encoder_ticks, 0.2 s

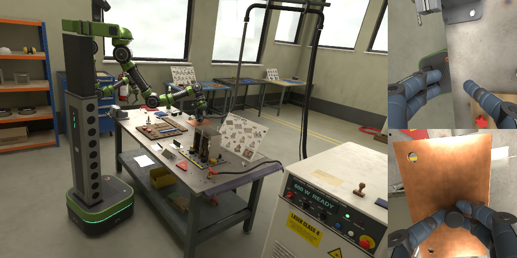R joints 45 28 88 -34 -93 -128, 437 -672 1037, 0 0 -100, 29 96 0, 10, tips 0 -15 144, 12 13 145, -12 11 145. L joints -9 0 116 7 -94 164, 444 159 972, -26 13 -96, 85 -43 -29, 30, tips 0 24 146, 12 -23 147, -12 -23 147. Torso joints 719. Base. Camera -952 -1634 1617, 75 55 -36, 62 -78 10
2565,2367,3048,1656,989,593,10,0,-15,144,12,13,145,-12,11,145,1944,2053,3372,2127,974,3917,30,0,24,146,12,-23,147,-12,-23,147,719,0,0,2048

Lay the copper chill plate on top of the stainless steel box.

2560,2376,3040,1652,1001,586,1,0,13,128,12,-10,134,-12,-10,133,1945,2052,3372,2128,974,3916,30,0,24,146,12,-23,147,-12,-23,146,719,0,0,2048
